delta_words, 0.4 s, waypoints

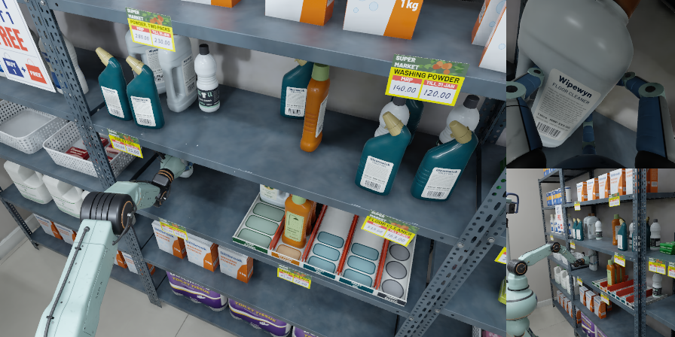R -265 914 1076, 30 0 95, 95 0 -30, 95, tips 0 -74 145, 37 21 147, -46 20 148. Base. Camera 1071, 0 69 72, 100 0 0

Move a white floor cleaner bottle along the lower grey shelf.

R right 7 up 8 near 19 cw 6 tipleft 1 close 15t500520503i492486497m513484497 B500500500
